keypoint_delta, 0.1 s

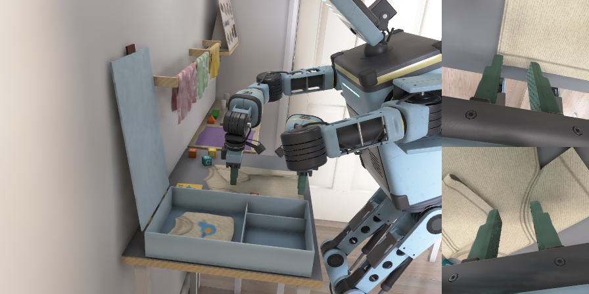R 67 598 1182, 2 99 13, -14 13 -98, 35. L 289 610 1143, 1 100 0, 15 0 99, 30. Base. Camera 648, 1 38 92, 100 -4 0

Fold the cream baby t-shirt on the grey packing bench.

R493493473497506482497498481 L500500500 B500500500
